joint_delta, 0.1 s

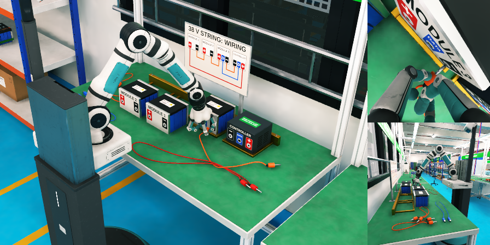R joints 18 27 117 17 20 61, 579 -146 51, 30 0 -95, -8 -100 -3, 22, tips 0 -4 140, -20 7 93, 10 24 148, -12 24 149, -26 -8 108. Torso joints 632. Base. Camera -927 -1485 1394, 60 59 -54, 70 -71 1

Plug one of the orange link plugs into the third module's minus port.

R497505492500500503485t500520482i500500500m492479489r509479489l499500500 B500500500
